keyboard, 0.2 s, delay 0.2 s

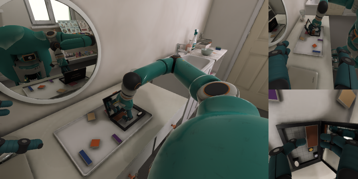R -55 453 485, -23 95 21, -71 -31 62, 34, tips 0 -26 130, 12 25 131, -12 25 131. L -240 211 187, 44 54 72, 82 8 -57, 126, tips 0 75 145, 12 -74 147, -12 -74 147. Base. Camera 1266, 2 52 85, 100 -4 0

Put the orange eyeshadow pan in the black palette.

R> a3 r3 s12 k2 e4 l1 z7 thumb 0 -4 0 index 0 5 0 middle 0 5 0
